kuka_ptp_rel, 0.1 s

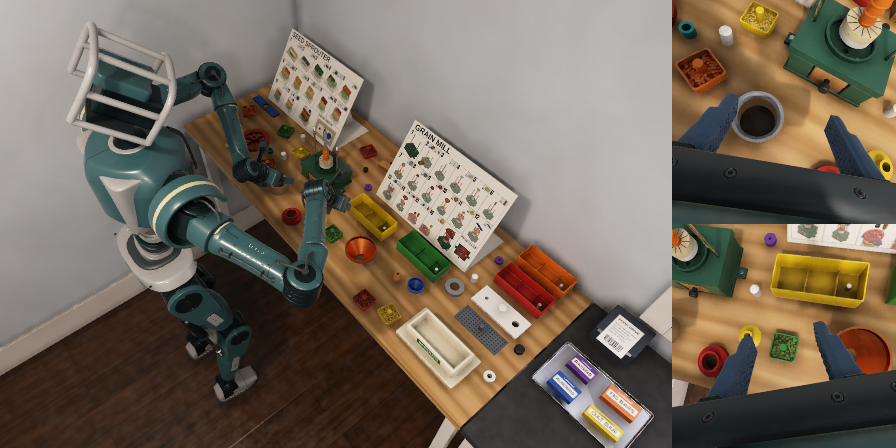R joints 67 73 -77 123 -119 56 33, 469 -256 190, 52 22 -83, 39 -92 0, 58. L joints 88 3 -123 107 -138 89 135, 439 21 104, 68 20 -71, 29 -96 0, 88. Torso joints 492. Base. Camera -151 -1021 1371, 38 47 -79, 78 -63 0

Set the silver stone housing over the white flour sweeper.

R: PTP_REL {A1 0.03, A2 -0.05, A3 0.03, A4 0.00, A5 0.02, A6 0.08, A7 0.02}
L: PTP_REL {A1 -0.63, A2 0.17, A3 -0.91, A4 1.80, A5 -0.97, A6 0.96, A7 1.14}
